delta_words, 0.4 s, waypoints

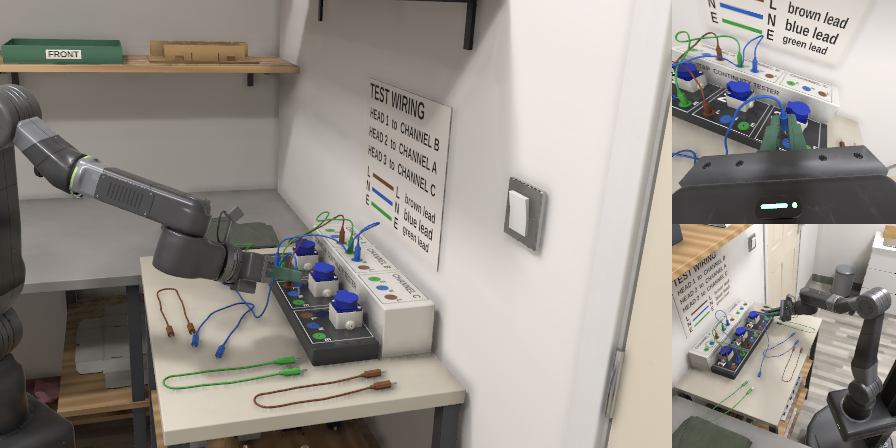R -62 504 1222, 81 34 47, 56 -28 -78, 11. Base. Camera 636, 1 31 95, 100 -4 0

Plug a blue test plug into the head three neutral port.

R right 27 down 29 near 14 tipaway 14 cw 9 tipleft 7 close 11 B500500500
